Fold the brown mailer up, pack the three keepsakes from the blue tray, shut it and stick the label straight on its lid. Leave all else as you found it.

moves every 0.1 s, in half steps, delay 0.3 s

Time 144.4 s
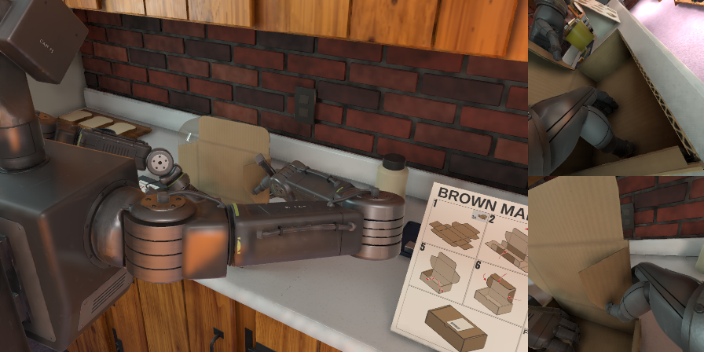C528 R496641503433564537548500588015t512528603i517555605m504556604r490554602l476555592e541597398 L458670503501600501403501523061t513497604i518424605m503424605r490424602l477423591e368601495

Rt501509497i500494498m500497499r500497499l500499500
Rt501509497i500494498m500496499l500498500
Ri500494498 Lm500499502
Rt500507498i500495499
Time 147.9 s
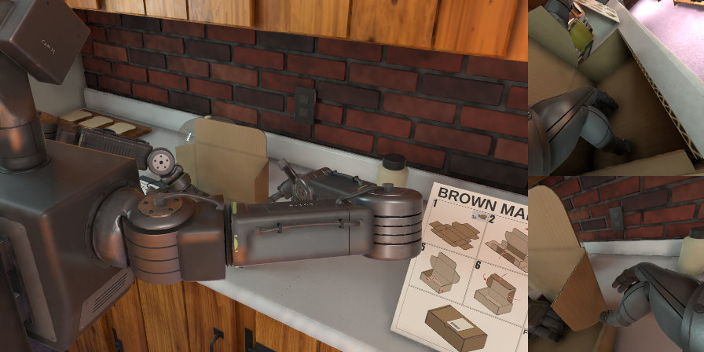C528 R508639494433564537548500588044t513511605i518568605m503567605r489568602l477570592e544590388 L459670503501600501403501524057t511495604i518424605m504426605r490424602l477423591e369601495

Lt506508500m499494501
R495500504 Lt506509500m499493501
R494502507
Lt507510499m498493501
Lm498492501
Lt507510499
Li500501500
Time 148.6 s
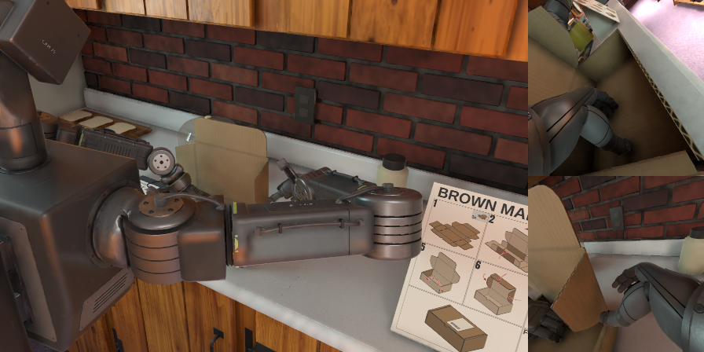C528 R508640495433564537548500588044t513511605i518568605m503567605r489568602l477570592e544591389 L459670503500600501403500524058t512496605i518424605m504426605r490424602l477423591e369601495

Lt503504499
R497500495498498496500t500499500i500501500m500501500r500501500l500501500 L493518499t503503499
R487498471496490486500 L493498499t501500499
R477494445491480476500m500501500 L495470498t501499500m499493502
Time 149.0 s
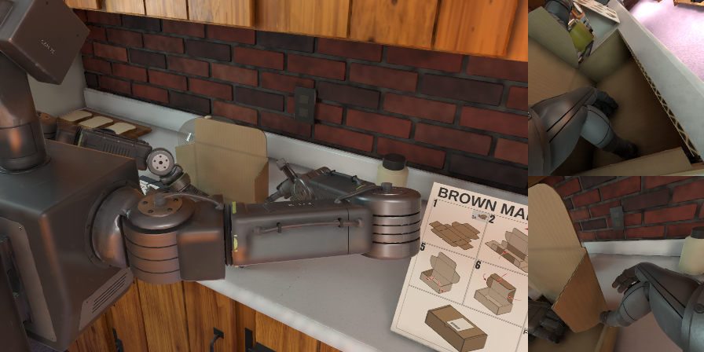C528 R507640495433564537548500588044t513511605i518568605m503567605r489568602l477570592e544591389 L459670503501600501403501524066t516503604i518424605m503425605r490424602l477423591e368601495

R468490426489472467500 L497436499t498497500
R463490416489470466500 L498404496t496495501m501502500e489446505
R463490414488470464500e500476462 L496386495m501505499e486438502
R462492416488470464500e500478467 L493388499498498501500t498495501i500504500m501499499r500503500l500503501e487444500
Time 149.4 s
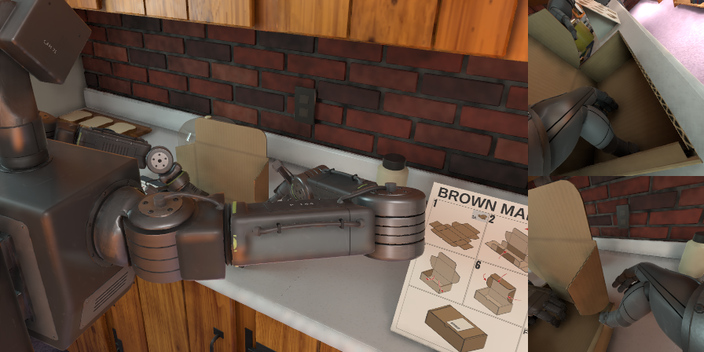C528 R505639487438573528539498592045t513510605i518568605m503568605r489569602l477571592e545588384 L458666504500600500403500523068t516501604i518424605m502418607r490424602l477423591e367598496

R462494427488470464500 L484412508491488500500t499491500i500505500m500502499r500508500l500505501e478462499
R457500445489470466500e502484490 L473442517483478497500t499489500i500505500m500507499r500506500e467480495
R451506479492470464500e498484534 L464466523478470495500t500496500i500505500m500511500r500505500l500504500
R441514510496470462500 L457480526475466494500t500497500i500505500m500511500r500504500l500503500
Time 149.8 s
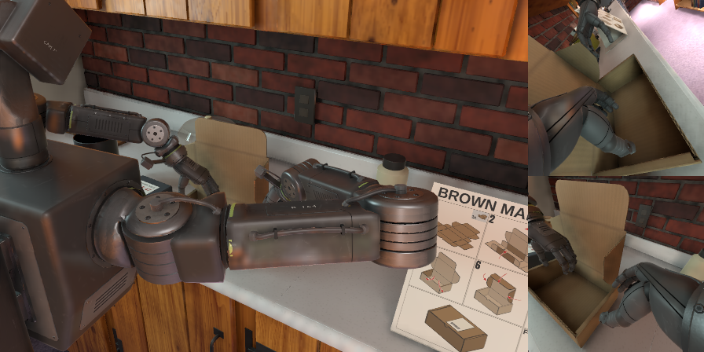C528 R499638472452587513522498598045t513510605i518568605m503568605r489569602l477571592e545585377 L457647503500600499402501521059t513495605i518428605m503420606r490427602l477426592e363588496

R435518532498470461500 L455486527475464494500t500498500i500502500m500499500l500503500
R434520539500470462500 L453490526473464495500t501489499i500506500m500499500l500502500
R434520539501470464500 L453490526473464495500t500501500i500501500m500501500
R436520538501472464500 L454488525475464494500t500494499i500505500m500506500
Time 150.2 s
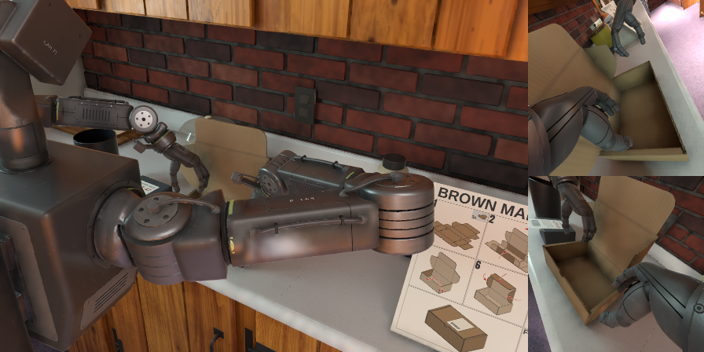C528 R491641471472596502503498600045t513510605i518568605m503568605r489569602l477571592e544582386 L451642508505599485400505501044t513489605i518433605m503431605r490433602l477431592e355588494

R438528542501476469500e459490607 L454486525475462494500t500503500i500499500
R445540547502480475500e453500603 L454488525474462492500t500502500
R453554557502488486500 L454488525472464493500
R463568559 L456488524473464495500
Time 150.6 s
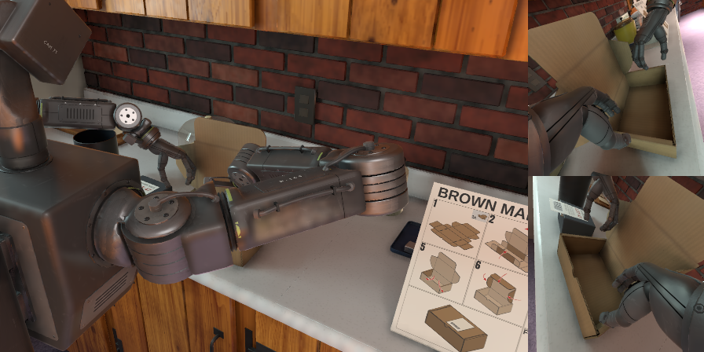C528 R480645479493600500485499599045t513510605i518568605m503568605r489569602l477571592e539579405 L443639512514595472403507477036t513484604i518437605m503434605r490434602l477432592e346589492

R473586547 L455488523475464494500
R484594532 L455488523475464494500
R493584514 L455488521475464494500e463496482
R498568505 L460490518476466496500
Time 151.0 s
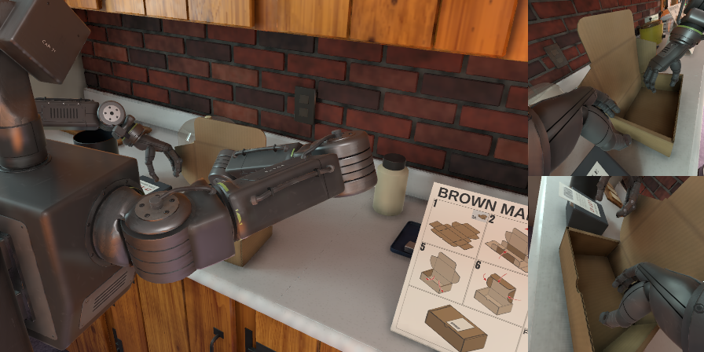C528 R473656489500600500480500598045t513510605i518568605m503568605r489569602l477571592e531585420 L435637517526588461411506454040t513487604i518435605m503434605r490434602l477432592e338589488

R502552499 L473492513483478497500
R501540497e491524509
R501526497
R503526497499500498500
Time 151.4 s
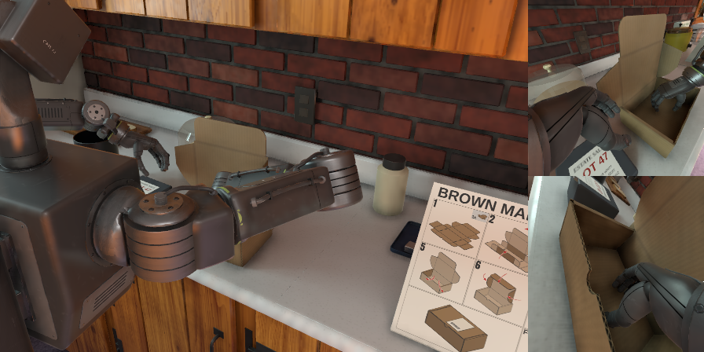C528 R472670492500600500480500598045t513510605i518568605m503568605r489569602l477571592e529594423 L428635520537581455422501437040t513487604i518435605m503434605r490434602l477432592e332589485

hold
hold
Rm501501501
hold
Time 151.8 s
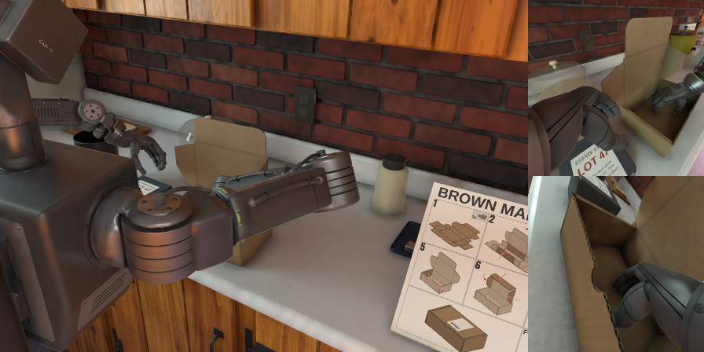C528 R472670492500600501480500598046t512510604i517568605m503568605r489569602l477571592e528594424 L428635520538581454423500437040t513487604i518435605m503434605r490434602l477432592e332589485

Ri500502501m501502501
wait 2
Rt500502501m500502501 L503500503
hold
Ri501503500m500502501 L503500503
hold
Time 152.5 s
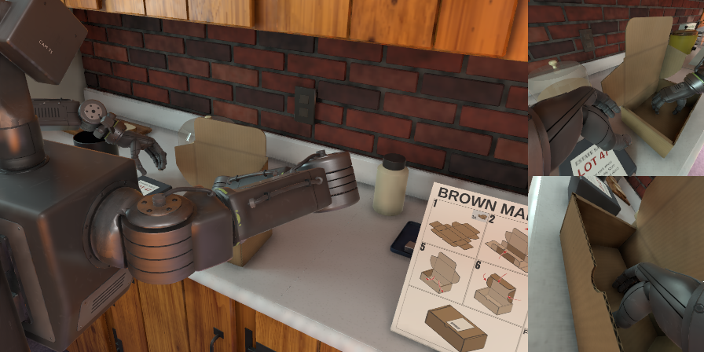C528 R472670492500600501480499598046t512509604i517567605m504568605r489569602l477571592e528594424 L428635520538581455423500437040t513487604i518435605m503434605r490434602l477432592e332589485

Rm500502501
Ri501503500
Rt501502500
Ri501503500m500503501 Le499508498
Ri501503500 L503500501e498526496
Rm499503501 Le496540495
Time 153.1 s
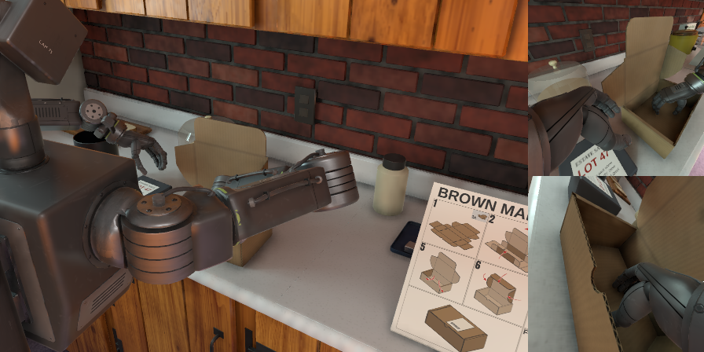C528 R472670492501600500480500598046t512510605i518568605m504568605r489569602l477571592e528593424 L428635521538581454423500437040t513487604i518435605m503434605r490434602l477432592e333589485

Le497550495
Rt501502501 Le499552494
Le501554493
Ri500502501 Le506556493
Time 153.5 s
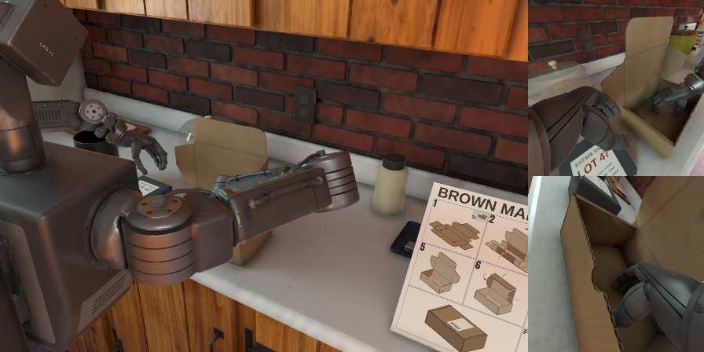C528 R472670492500600500480500598046t512510604i518569605m504569605r489569602l477571592e528594424 L428635521537581454423500437040t513487604i518435605m503434605r490434602l477432592e332595485

Le507558490
Le509554491
hold
hold
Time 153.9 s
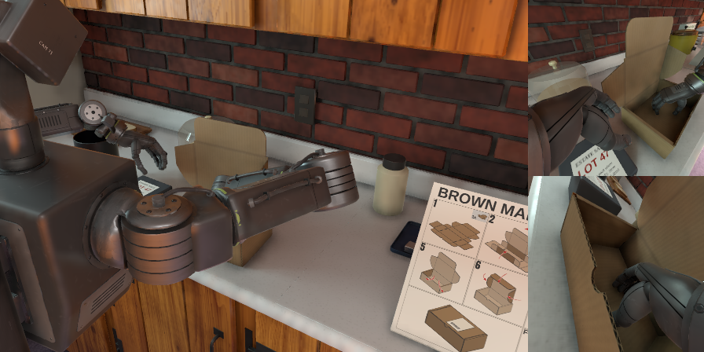C528 R471670492500600500480500598046t512510605i518569605m503569605r489569602l477571592e528593424 L428635521537581454423500437040t513487604i518435605m503434605r490434602l477432592e333605484

Rt502502500
hold
hold
Ri500501500m500502501 L504502533495486494500
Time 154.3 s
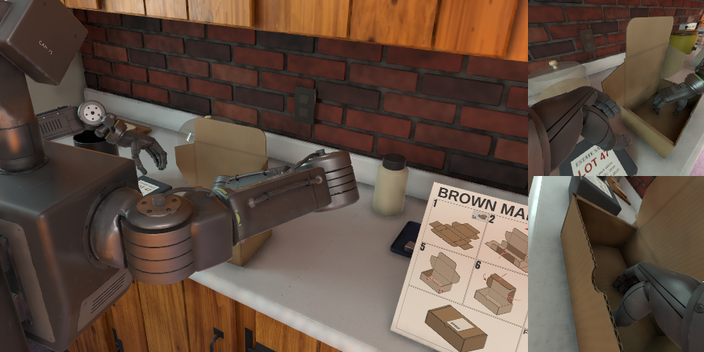C528 R471670492500600501480500598046t512510605i518569606m503569605r489569602l477571592e528593424 L428635521538581455423500437040t513487604i518435605m503434605r490434602l477432592e334609483

L507502563488472488500
L511504585484462483500
L512504589485460483500
L527506587487462482500
Rt503503500 L543508579488466483500
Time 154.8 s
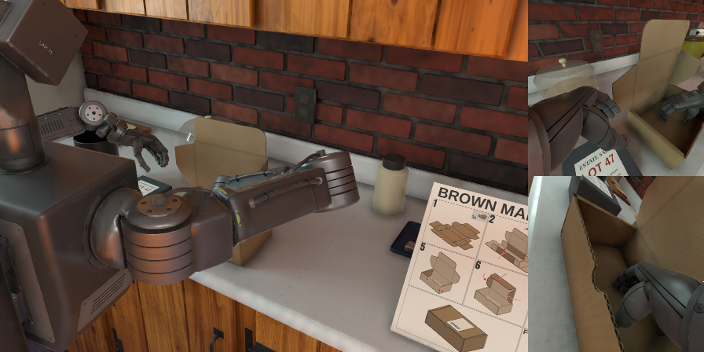C528 R471670492500600501480499598046t512510604i518569605m503569605r489569602l477571592e528594424 L429635529548576455432500427040t513487604i518435605m503434605r490434602l477432592e336610484

Ri500501500 L563510566490474487500
L578510546493480490500
Rt503503501 L578512511
L564514477e520500506
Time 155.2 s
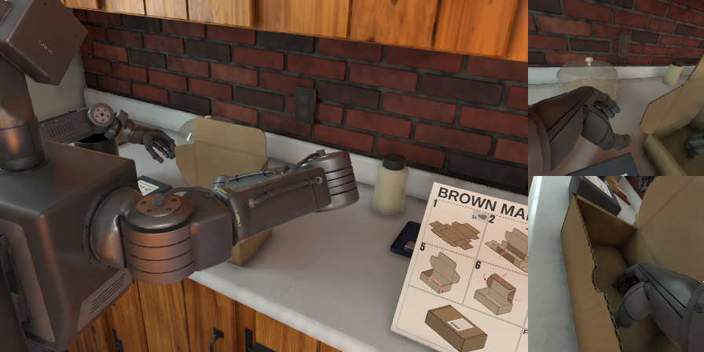C528 R471670492500600501480499598047t512509604i518569605m503568605r489569602l477571592e528594424 L436636543564566461448500415040t513487604i518435605m503434605r490434602l477432592e345614487

L535512451502496499500e485498496
Ri499500501m500503502 L507510439
L485510434
L480510432t500502500i500498500m500498500r500498500l500498500
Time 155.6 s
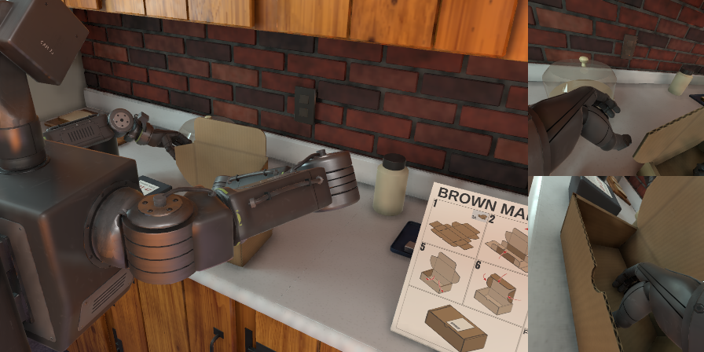C528 R472670492500600500479500598046t512510604i518569605m503568605r489569602l477571592e528593424 L447638542567564464452500412040t513487604i518435605m503434605r490434602l477432592e350615489

Ri499500500 L494510430t500503500
L515506436t500505500
Rt503504500 L540504453t500507500
L556504474t501506501i500502500m500502500r500502500l500502500
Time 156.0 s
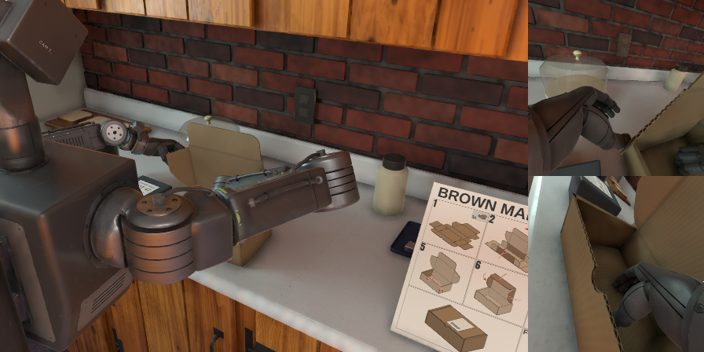C528 R471670492500600501479499598046t512510605i518569606m503568606r489569602l477571592e528594424 L445639530568564465453501412039t512484604i518433605m503433605r490433602l477430592e341614485

Rm500504501 L559504489t502505501
L548506494t502499501i500503500m500503500r500503500l500501500
L535504495t502496500i500501500m500501500r500503500l500503500
Rt504504500 L526504495t502488498i500504499m500502499r500505500l500506500
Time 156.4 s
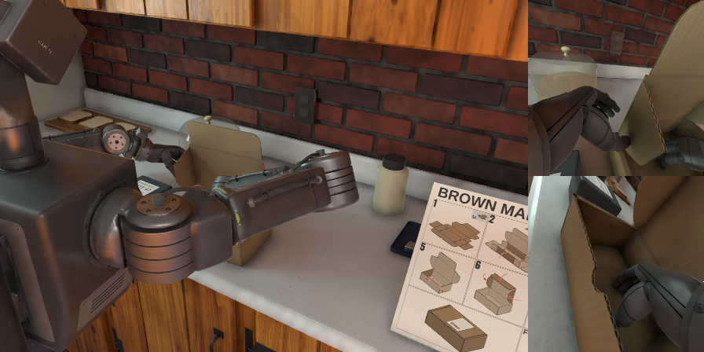C528 R471670492501600501479499598046t512510604i518569606m503568605r489569602l477571592e528594424 L452640524568564464453501412043t511490605i518434605m503434605r490434602l477432592e345616486

L520502495t502480496i500509499m500504499
L516502497t502480496i500510499m500505499r500504500l500504500
Ri499500500 L516502497t501492499i500503500m500502500
Rt504504501 L514502498t501496500i500504499m500503500r500505500l500505500
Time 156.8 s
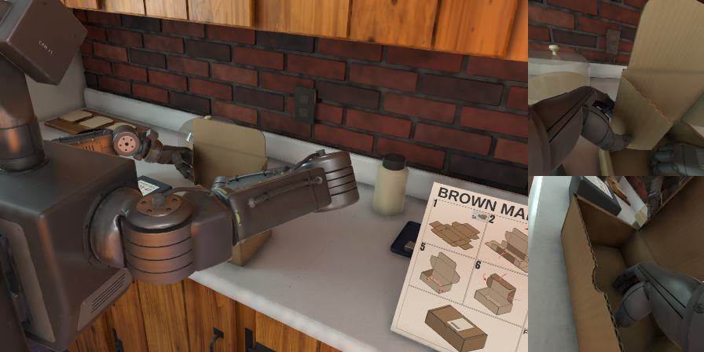C528 R471670492500600501479499598046t512510604i518569606m503569605r489569602l477571592e528594424 L457640523568564464453501412031t512481603i518439605m503437605r490438602l477437592e348617487

L514502498t501496500i500506499m500504500r500506500l500506500
Ri499499500 L513502499
Rm501504501 L513502500t502494499i500506500m500504500r500503500l500504500
Lt502492498i500506499m500504500r500503500
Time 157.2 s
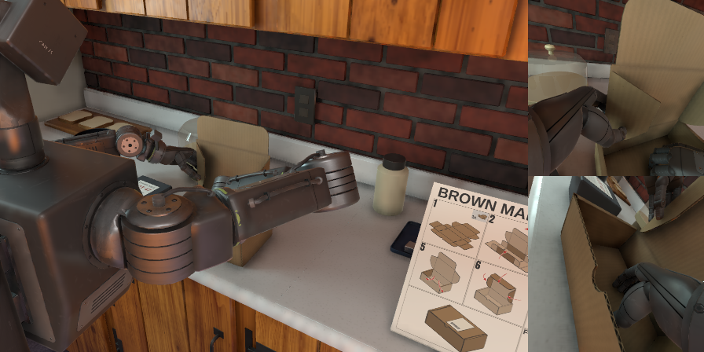C528 R471670492500600501479499598046t512510605i518569605m503569605r489569602l477571592e528594424 L459640522568564464453501412019t512473603i518444604m503441604r490443602l477442592e350617487

L509502500t502491498i499506499m500504500l500503500
Rt504504500 Lt502490497i499507498m500504499r500503500l500503500
L503502503t502490497i500508498m500504499r500503500l500503500
Rt504504500 Lt502490497i500508498m500504499r500503500l500503500
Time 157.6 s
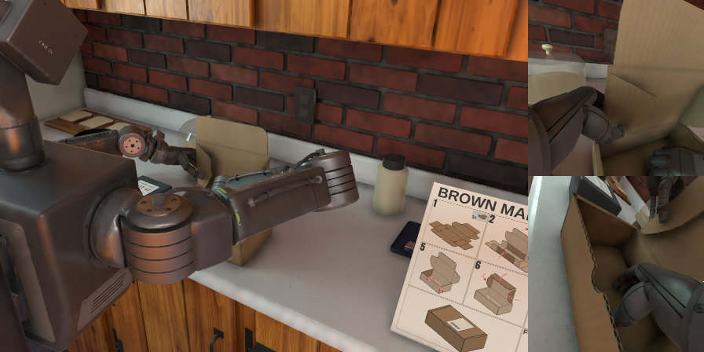C528 R472670492501600500479500598046t512510605i517569605m504569605r489569602l477571592e528593424 L460641522568564464453501412010t513469602i518448604m503446604r490447603l477446592e351618488

Lt501490496i500508497r500503500
Lt501494498i500505499r500503500l500502500
Lt501492497i500506498m500502500r500504499
Ri500498499m500504501 Lt501491496i500507498r500504498
Lt501489496i499508498m500503499l500502500
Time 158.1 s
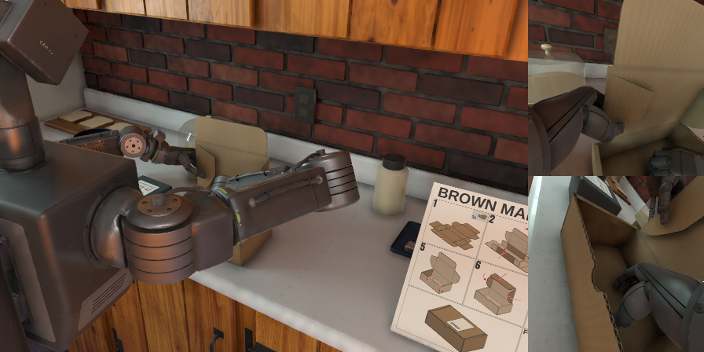C528 R472670492500600500479500598046t513510604i517569605m504569605r489569602l477571592e528593424 L461641522568564464453501412004t513466602i518451604m503450604r490451603l476450592e351618488

Ri500498500
Ri500500501m499503502 Lm501503499r500502499
Ri500501501 Lt501488495i500508497m501504499l501501500
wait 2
Ri501502501 L502502499
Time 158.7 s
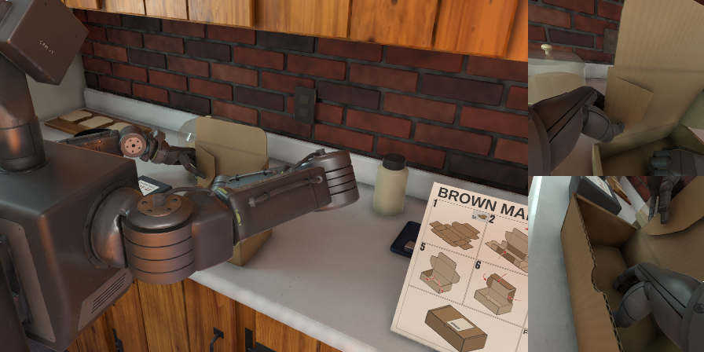C528 R472670492501600500479500598045t513510604i517567605m504569605r489569602l477571592e528593424 L461641522568564464453501412003t513466602i517452604m504451604r489451602l476452592e351618488

L501500497t501491497i500506498m500503499
Ri501503501 L500500496t500497499i500502500m500501500r500501500
Ri501503500 L502498495t500501500i500499500m500499500r500499500l500499500
Ri501504500 L502498495i500499500r500499500
L502496495t500499500i500501500m500501500r500501500l500501500
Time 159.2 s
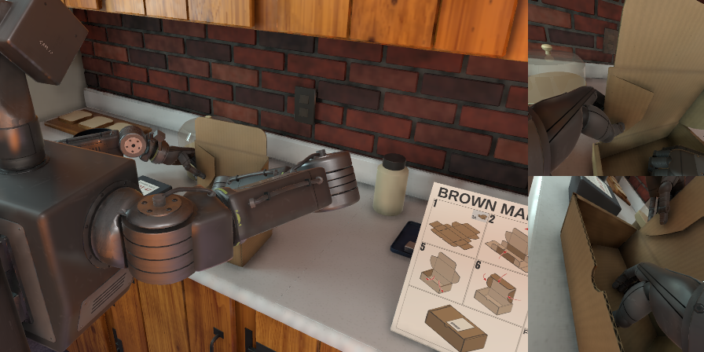C528 R472670492500600501479499598045t513510604i517567606m504569605r489569602l477571592e528594424 L461641522568564464453501412003t513467603i518452604m504451604r489451602l477452592e351618487

Ri501504500m499503501 L502496495t501499500i500501500m500500499r500500499l501500500
L502496495t501501500i500498500m500498500r500498499l500498500
Ri501505500 L500496496t502508500i500492500m500492500r500489499l501489499
Rm498503502 L497498497t502505500i500495499m500496500r501494500l502491499
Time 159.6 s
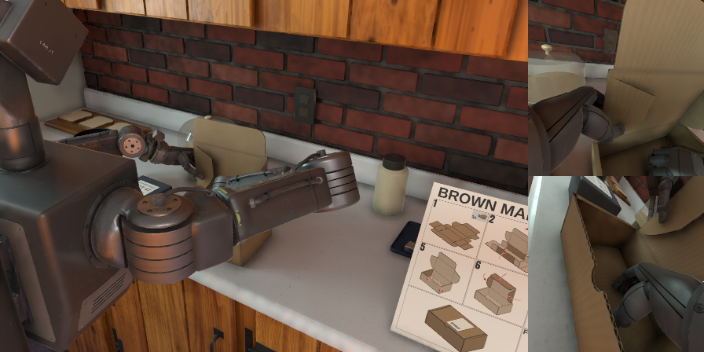C528 R472670492500600501479499598045t513510604i517567605m504569605r489569602l477571592e528594424 L460640521568564464453501412007t511469603i518450605m504450605r489450603l476451593e351618487

L492498502t502510500i499491499m500493500r501492500l502489499
L488500503i500497500m500498500r500499500l501495500
Rt504504501 L487500506t502512501i500493501m500493501r500494500l500493500
L485502505i500497501m500496501r500497500l499497500
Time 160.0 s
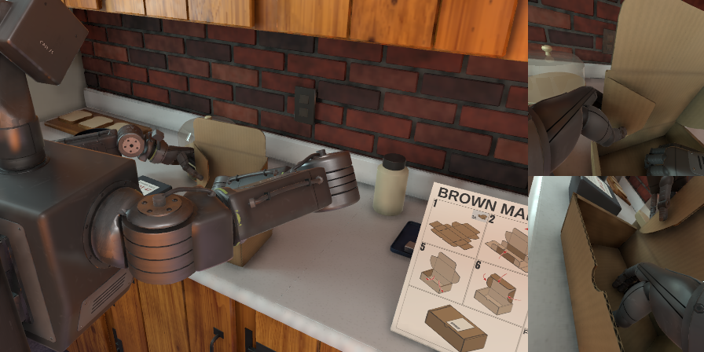C528 R472670492500600501479499598046t513510604i518569605m503569605r489569602l477571592e528594424 L460640520568564464453501412020t512476603i518444605m504444605r490442602l477442592e350617487

Ri500501500 L478502510t502512500i500494500m500493500r500493500l499494500e481488498
Ri500499500 L467502515t501506500i500498500m500497500r500497500l500498500
Ri499497500 L456500524t500505500i500495500m500495500r500496500l500496500
L452498531500502500500t499496500i500501500m500501500r500502500l500501500
